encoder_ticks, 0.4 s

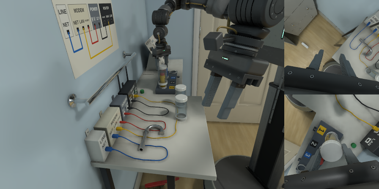R joints 116 59 -130 120 -69 3 -145, 427 -414 176, 1 -1 -100, 93 38 0, 57. L joints 126 43 -118 122 -72 2 -8, 516 301 312, 32 3 -95, 9 -100 0, 46. Torso joints 780. Camera 718 599 528, -13 -88 -45, -98 19 -10
3372,2716,571,3408,1262,2082,394,57,3486,2536,708,3441,1234,2072,1957,46,780

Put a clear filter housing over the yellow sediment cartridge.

3350,2714,567,3400,1279,2066,278,53,3485,2536,708,3442,1234,2072,1957,46,780
